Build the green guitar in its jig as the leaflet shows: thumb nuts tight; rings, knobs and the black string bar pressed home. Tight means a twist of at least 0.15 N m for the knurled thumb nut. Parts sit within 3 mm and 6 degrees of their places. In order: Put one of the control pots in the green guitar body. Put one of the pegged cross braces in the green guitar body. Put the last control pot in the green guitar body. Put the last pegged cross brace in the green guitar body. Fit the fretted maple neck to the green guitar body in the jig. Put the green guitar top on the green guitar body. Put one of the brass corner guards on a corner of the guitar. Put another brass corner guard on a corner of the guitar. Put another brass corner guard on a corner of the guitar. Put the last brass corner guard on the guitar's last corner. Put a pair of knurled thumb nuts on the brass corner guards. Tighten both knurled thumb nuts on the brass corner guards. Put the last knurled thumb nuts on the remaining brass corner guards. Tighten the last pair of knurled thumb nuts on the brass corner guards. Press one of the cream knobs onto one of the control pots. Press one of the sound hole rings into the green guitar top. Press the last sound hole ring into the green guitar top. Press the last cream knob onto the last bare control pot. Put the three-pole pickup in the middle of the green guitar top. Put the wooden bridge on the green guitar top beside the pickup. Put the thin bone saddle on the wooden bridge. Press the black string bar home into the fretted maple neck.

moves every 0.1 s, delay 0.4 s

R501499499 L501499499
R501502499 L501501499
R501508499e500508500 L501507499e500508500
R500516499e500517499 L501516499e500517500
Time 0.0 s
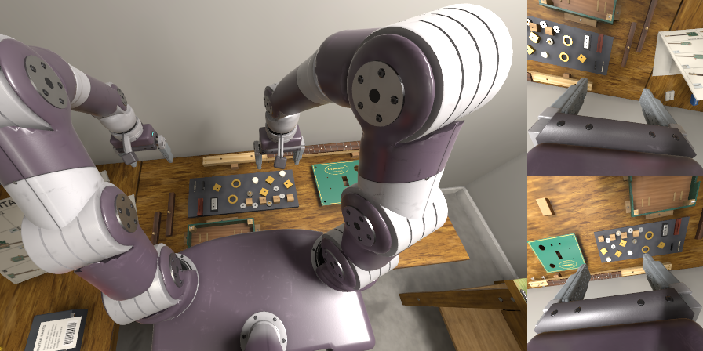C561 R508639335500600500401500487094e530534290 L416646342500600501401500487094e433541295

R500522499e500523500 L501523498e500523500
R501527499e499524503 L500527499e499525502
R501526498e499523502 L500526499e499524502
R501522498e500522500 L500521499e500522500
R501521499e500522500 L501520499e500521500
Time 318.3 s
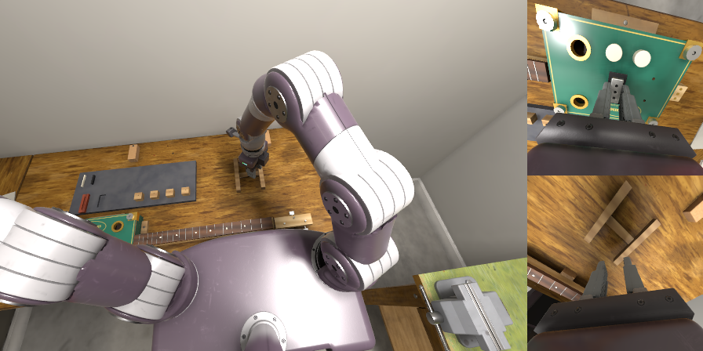C561 R490673348500600500550500587031e512559315 L364679288500600500401500487019e397561276

L501502500502500505500
L501504500503500507500
L501504500503500508500
L501503499503500506500
L502504499
L501502498
L502501498
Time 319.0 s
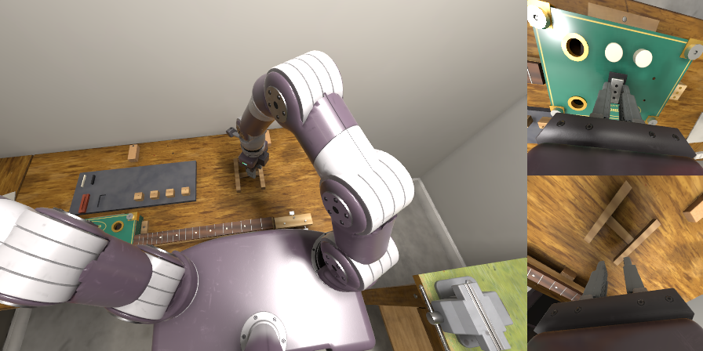C561 R490673348500600500550500587031e512559315 L364680288492600503401493486019e397561276

L503500498
hold
L503500499499500498500
L502500499498500496500
L501501499498500494500
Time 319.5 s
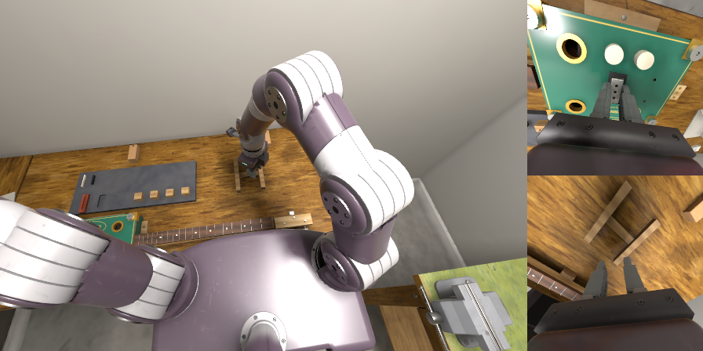C561 R490673348500600500550500587031e512559315 L364682288489599505402489486019e398562275

L500501500497500493500
L500501500498500494500
L500501500498500497500
hold
L501500499500500500500
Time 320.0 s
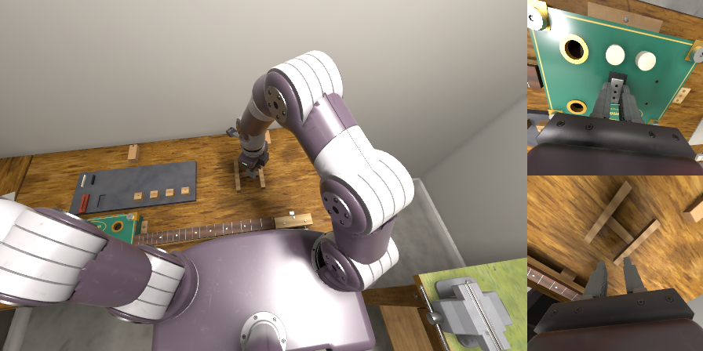C561 R490673348500600500550500587031e512559314 L365683288495600502401496487019e396563276

hold
hold
L501500499500500500511
hold
hold
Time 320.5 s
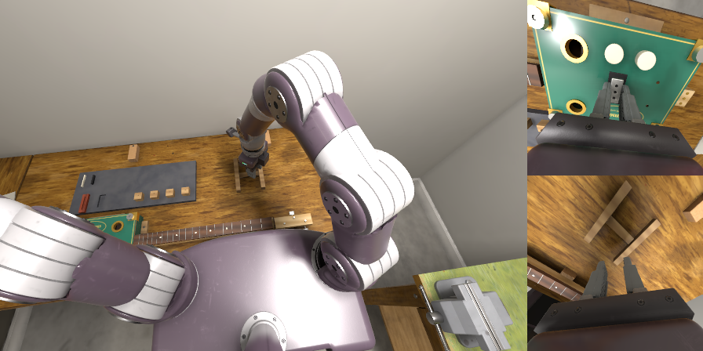C561 R490673348500600500550500587031e512559315 L364683288500600500401500487019e394564277

hold
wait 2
L501488500
L501478499
L501472499
L501474499
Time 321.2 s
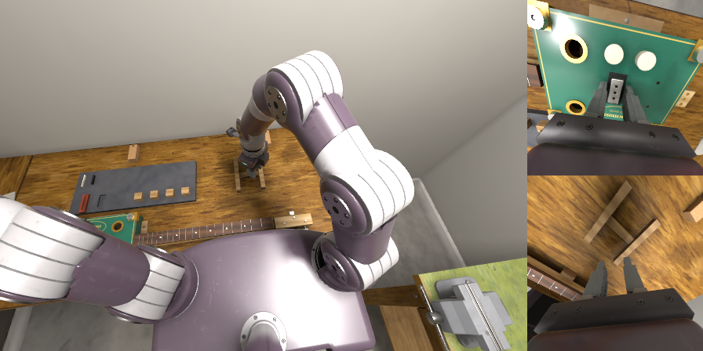C561 R490672348500600500550500587031e512559315 L364683288500600500401500487030e394565277

L501484500
hold
L500499499
hold
hold
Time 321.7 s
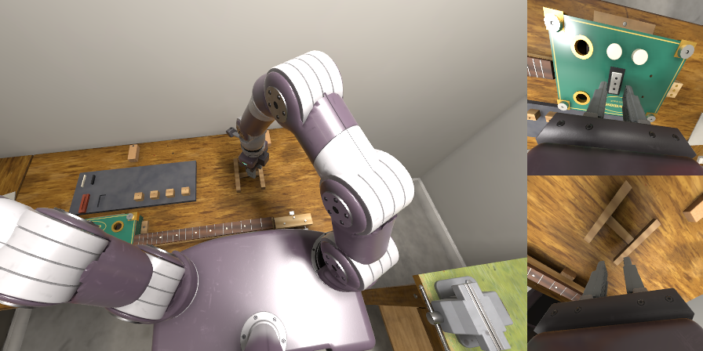C561 R490672348500600500550500587031e512559315 L364674288499600500401499487030e399558275

hold
B501504500
B504516500
B509531500
B512542499
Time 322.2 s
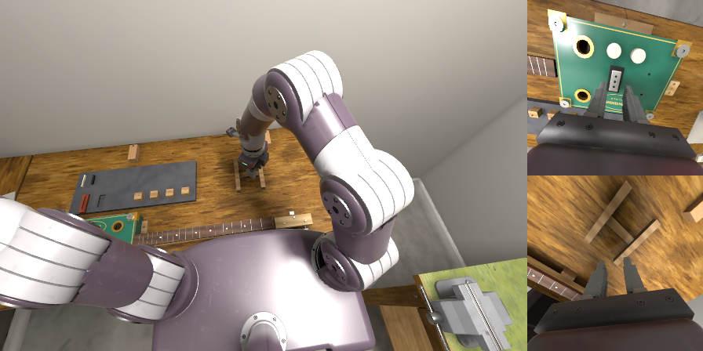C561 R490672348500600500550500587031e512559315 L364673288500600500401500487030e400557275

B513547499
B512544500
B509532500
B504516500
hold
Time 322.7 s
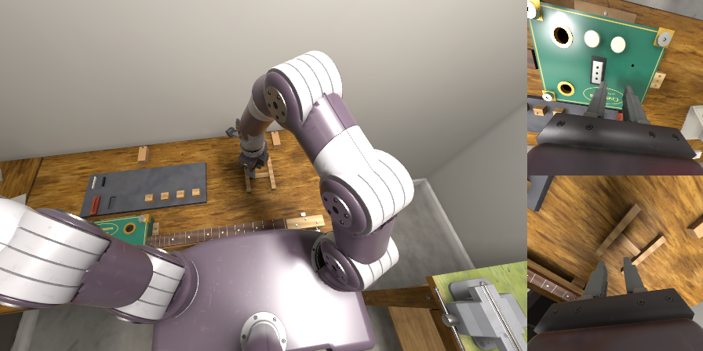C561 R489672348500600500550500587031e514559314 L363672288500600500401500487030e401557275

hold
hold
hold
hold
hold
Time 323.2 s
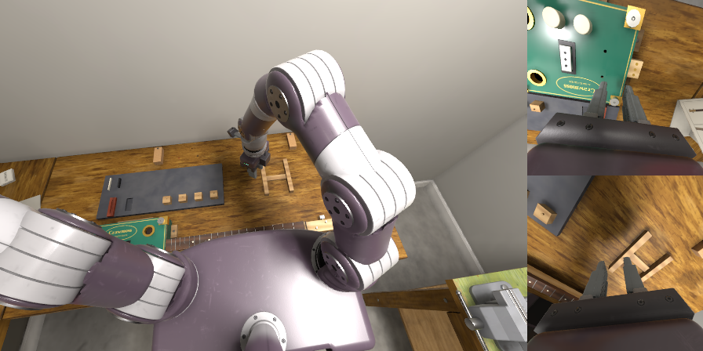C561 R491672347500600500550500587031e513558314 L365672288500600500401500487030e401556275

hold
hold
hold
hold
L500500503500500500506
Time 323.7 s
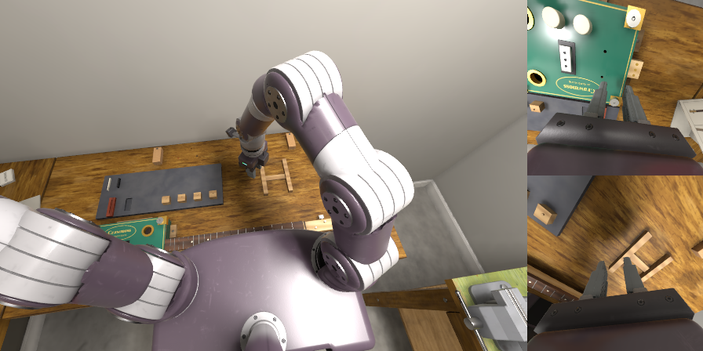C561 R491673348500600500550500587031e513559314 L364673288500600500401500487030e400557275

L500500508
L501500521
L501502534
L500503545
L499504551
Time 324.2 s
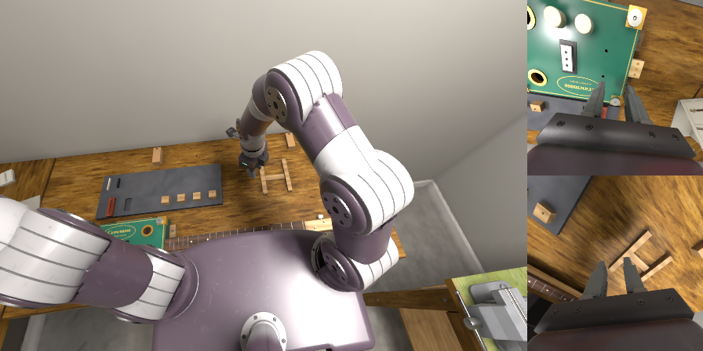C561 R490672348500600500550500587031e512559315 L364673289500600500401500487036e400557275

L499504550
L500505543
L501510533
L501517524
L501520514
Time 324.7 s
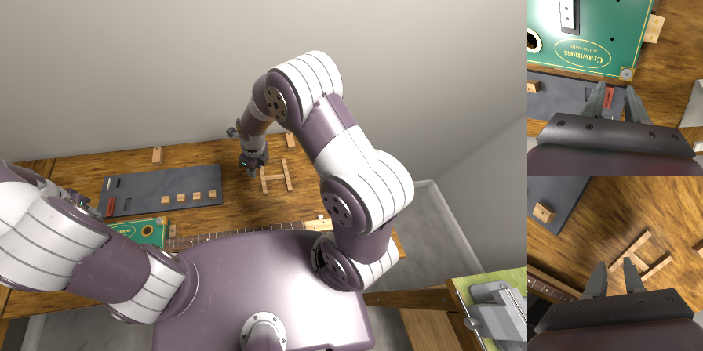C561 R490673348500600500550500587031e512559314 L363675310500600499401500487036e399561286

L501519506
L501512501
hold
hold
hold
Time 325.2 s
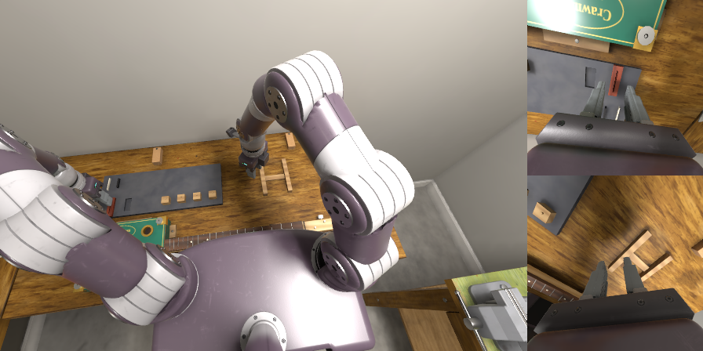C561 R490673347500600500550500587031e512559314 L363682323500600499401500487036e398570296

hold
hold
hold
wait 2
L501508499500501500500
L500517499
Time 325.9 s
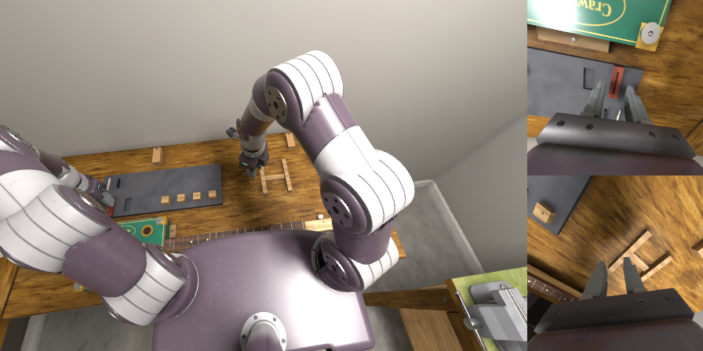C561 R490673347500600500550500587031e512559314 L363684324500600500401500487036e397572297

L500520498
L500515499
L501508499
hold
hold
hold
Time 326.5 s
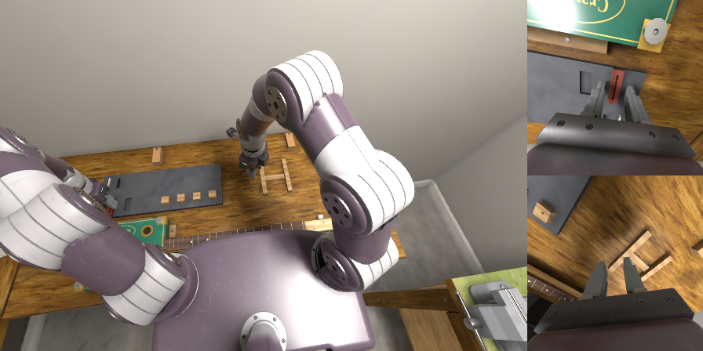C561 R490672347500600500550500587031e512559314 L363690323500600500401500488036e395577298

L501498499500500500464
hold
hold
hold
hold
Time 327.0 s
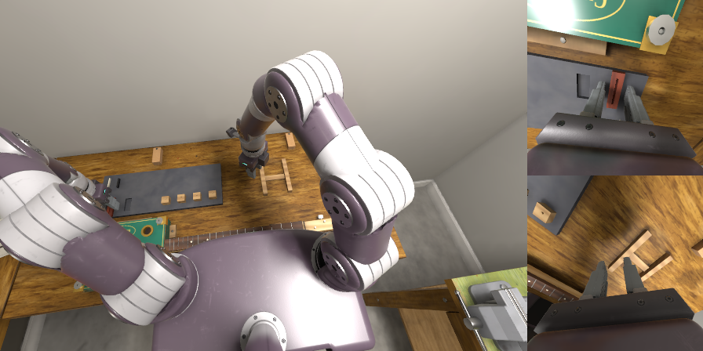C561 R490672347500600500550500587031e512559314 L363692323500600500401500487036e394578299

hold
L501491499
L501480500
L501463500
L501453498
L503462493
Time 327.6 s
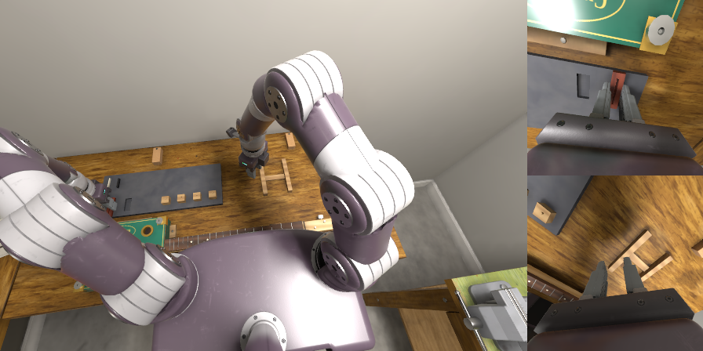C561 R490673347500600500550500587031e512559314 L363692323500600500401500487019e394578299

L504478485
L507491470
L510496456
L513498445500499500500
L514498439
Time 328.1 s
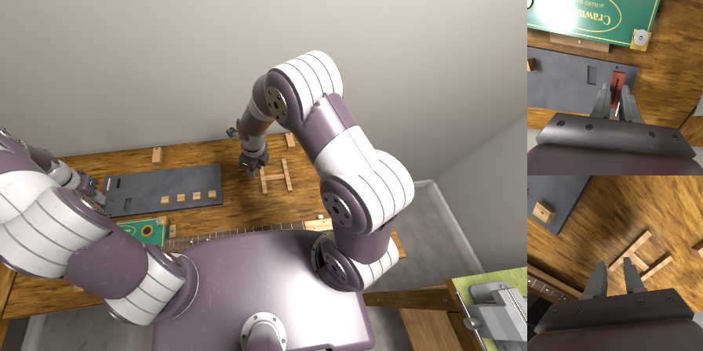C561 R490672347500600500550500587031e512559314 L363675322500600500401500488019e399566295

L514499443
L512499451
L509500463
L506502473
L505507484
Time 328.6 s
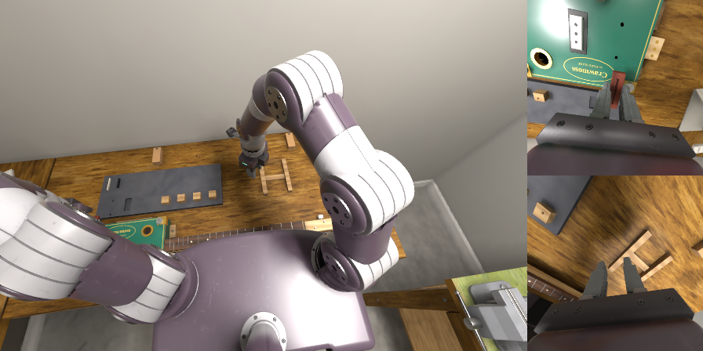C561 R490672347500600500550500587031e512559315 L368674297500600501401500487019e401558282

L503512492
L502511497
L501507499
L501503499
hold
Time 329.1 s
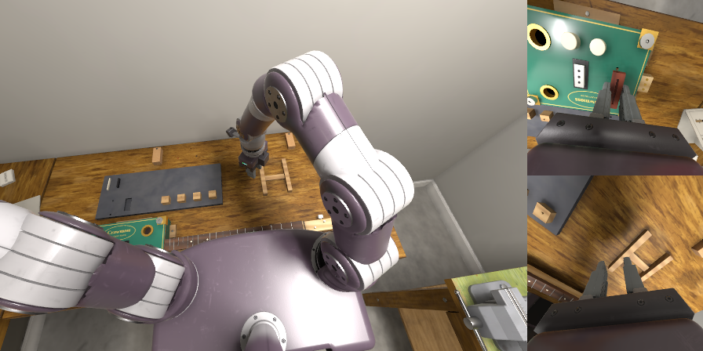C561 R490672348500600500550500587031e512559315 L371676282500600500401500487019e401556273

hold
hold
hold
hold
hold
hold
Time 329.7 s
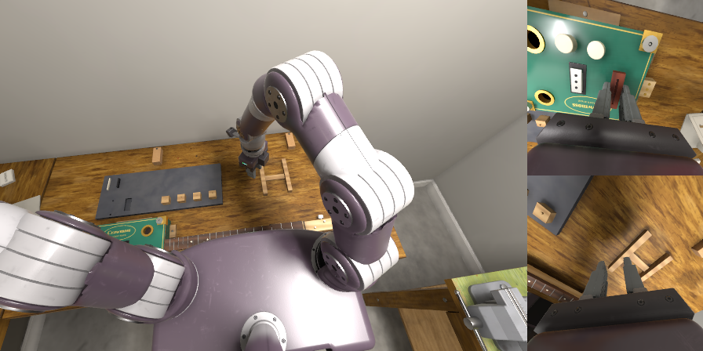C561 R490672348500600500550500587031e512559315 L372679282500600500401500487019e399559273

hold
L501500499
L501502499
L501504500
L501505500500499500500
L502505499
L502505499
L501505499
L501505499
hold
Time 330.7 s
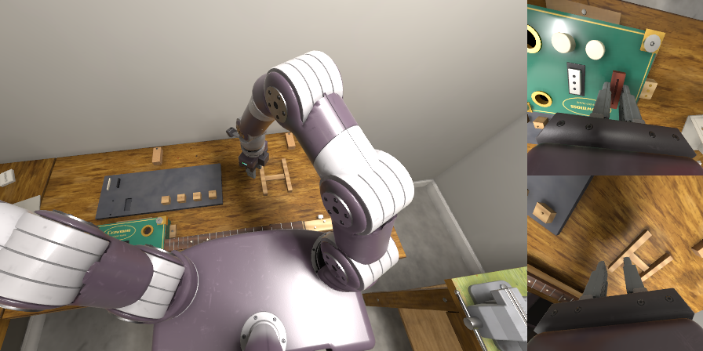C561 R490672348500600500550500587031e512559315 L371681282500600500401500486019e398560273

hold
L501499500
hold
hold
L501499499
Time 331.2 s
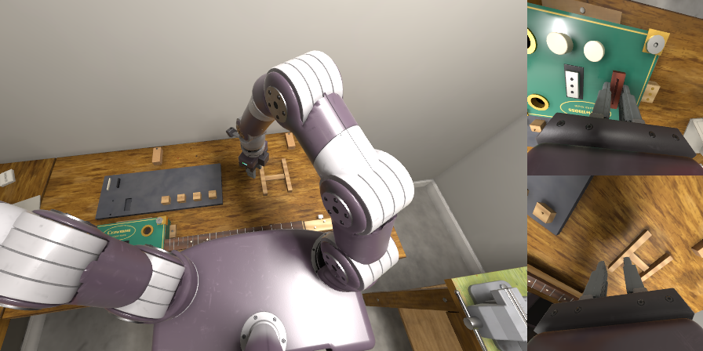C561 R490672348500600500550500587031e512559315 L371684282500600500401500486019e397562274

hold
hold
L501499499500500500511
hold
hold
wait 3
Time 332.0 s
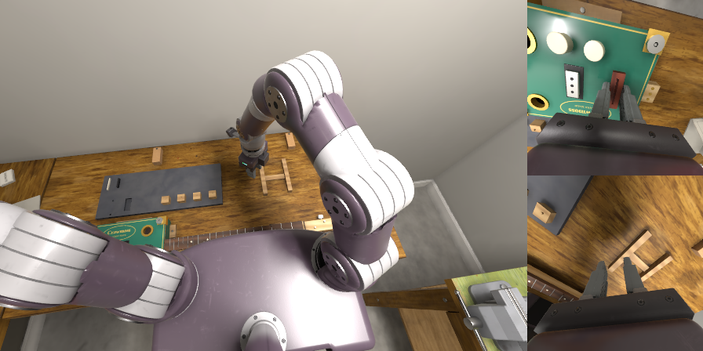C561 R490672348500600500550500587031e512559315 L372684282500600500401500486031e397562274

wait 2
L501488499
L501478500
L500477502
L499485505
L496493517
L491497531
L487499547
